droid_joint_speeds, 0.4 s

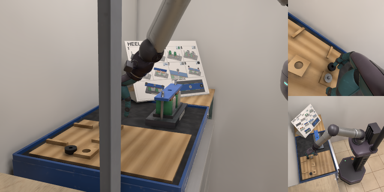R joints -6 57 -17 95 -53 -15 61, 633 -48 73, 0 0 -100, 100 -6 0, 59, tips 15 9 124, 24 84 125, 6 84 125, -10 40 66, -22 39 59. Torso joints 930. Base. Camera 253 762 357, 32 -91 -25, -94 -34 3

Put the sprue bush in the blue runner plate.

[-0.01, 0.03, -0.02, -0.01, 0.03, -0.02, -0.01, 0.53, 0.000, 0.028, 0.000, 0.000, -0.027, 0.000, 0.000, -0.025, 0.000, 0.000, 0.000, 0.000, 0.000, 0.000, 0.000, 0.000, 0.000, 0.000, 0.000]
